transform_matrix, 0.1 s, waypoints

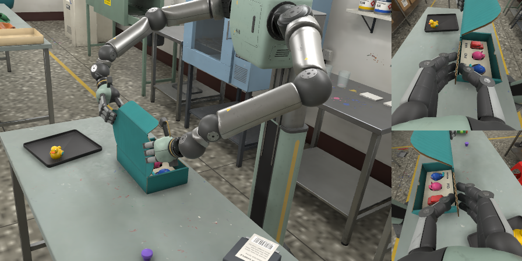R 618 -64 180, -9 86 -51, 99 13 4, 1, tips 0 -11 145, 23 7 148, 0 8 147, -23 10 146. L 559 242 182, 25 -83 -49, -96 -26 -5, 0, tips 0 9 144, 23 -6 147, 0 -6 146, -23 -6 146. Base. Camera 887 1344 805, -36 -83 -42, -93 36 8
right matrix: -0.096 0.991 -0.089 0.618 0.498 0.125 0.858 -0.064 0.862 0.038 -0.506 0.180; gripper: 0.001; thumb: 0.000 -0.011 0.145; index: 0.023 0.007 0.148; middle: 0.000 0.008 0.147; ring: -0.023 0.010 0.146
left matrix: 0.088 -0.965 0.249 0.559 -0.489 -0.259 -0.833 0.242 0.868 -0.048 -0.494 0.182; gripper: 0.000; thumb: 0.000 0.009 0.144; index: 0.023 -0.006 0.147; middle: 0.000 -0.006 0.146; ring: -0.023 -0.006 0.146
base: 0.000 0.000 0.000

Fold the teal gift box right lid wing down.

right matrix: -0.016 0.995 0.096 0.610 0.510 -0.075 0.857 -0.063 0.860 0.063 -0.506 0.176; gripper: 0.000; thumb: 0.000 -0.010 0.145; index: 0.023 0.007 0.146; middle: 0.000 0.007 0.147; ring: -0.023 0.005 0.146
left matrix: 0.169 -0.888 0.427 0.553 -0.477 -0.453 -0.753 0.240 0.863 -0.077 -0.500 0.181; thumb: 0.000 -0.005 0.137; index: 0.023 -0.001 0.143; middle: 0.000 0.001 0.143; ring: -0.023 0.002 0.143
